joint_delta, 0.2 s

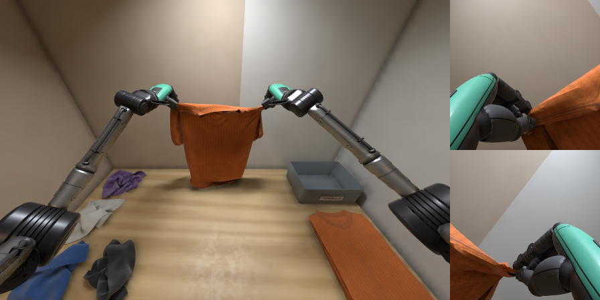R joints 62 37 -45 86 24 -42 36, 708 -175 528, 68 11 -73, 72 13 69, 0, tips 14 43 123, 23 52 126, 5 41 122, -12 47 122, -28 49 109. L joints 53 30 -26 86 26 -45 18, 707 207 527, 68 -11 -73, -72 12 -68, 0, tips 17 -43 125, 22 -57 127, 4 -46 125, -12 -47 121, -28 -49 109. Torso joints 449. Base. Head 0 34. Camera 89 0 726, 82 0 -57, 0 -100 0

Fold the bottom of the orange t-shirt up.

R467536503562518473507501t507539475i494472485m501493496r500500500l500500500 L453527509564504470515500t505457472i497529486m502511493r500499500l500499500
